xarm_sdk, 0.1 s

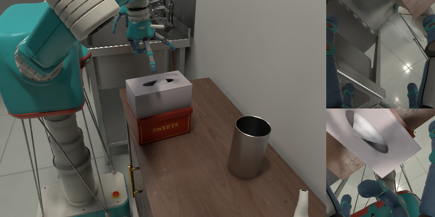R 333 -239 285, 9 0 -100, -99 -12 -9, 66, tips 0 -97 106, 78 0 120, 0 -17 79, -79 0 120. L 352 192 247, 0 0 -100, 0 -100 0, 126, tips 0 73 123, 73 0 123, 0 -73 123, -73 0 123. Camera 192 -976 613, 22 80 -56, 96 -26 0
right.set_servo_cartesian([332.6, -238.7, 285.5, -175.0, -0.6, -83.2])
right.set_gripper_position(446)
right.move_thumb(0.0, -96.8, 106.2)
right.move_index(78.4, 0.0, 120.4)
right.move_middle(0.0, -17.2, 79.2)
right.move_ring(-78.6, 0.0, 120.1)
left.set_servo_cartesian([351.7, 191.7, 247.1, -180.0, 0.1, 0.1])
left.set_gripper_position(850)
left.move_thumb(0.0, 72.7, 123.1)
left.move_index(72.8, 0.0, 123.1)
left.move_middle(0.0, -72.8, 123.1)
left.move_ring(-72.8, 0.0, 123.1)

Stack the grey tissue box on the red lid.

right.set_servo_cartesian([313.7, -238.6, 296.2, -175.3, -0.6, -83.2])
right.set_gripper_position(445)
right.move_thumb(0.0, -97.8, 105.1)
right.move_index(78.7, 0.0, 120.2)
right.move_middle(0.0, -16.9, 79.4)
right.move_ring(-79.4, 0.0, 120.4)
left.set_servo_cartesian([351.8, 191.9, 247.1, -180.0, 0.1, 0.1])
